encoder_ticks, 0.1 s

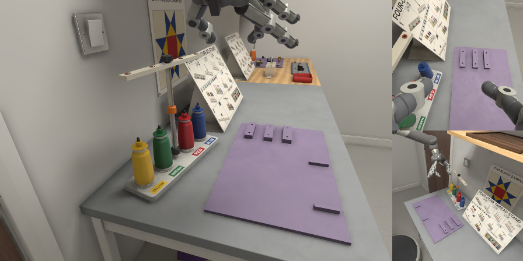R joints -35 31 -28 86 -58 90 172, 637 -42 359, 2 -71 -71, -100 -3 0, 69, tips 0 -47 176, 30 123 159, 0 45 178, -30 124 157. Torso joints 793. Base. Camera 511 503 404, 33 -83 -44, -94 -35 -4
1650,2396,1728,3030,1385,3074,4002,69,0,-47,176,30,123,159,0,45,178,-30,124,157,793,0,0,2048

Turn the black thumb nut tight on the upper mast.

done
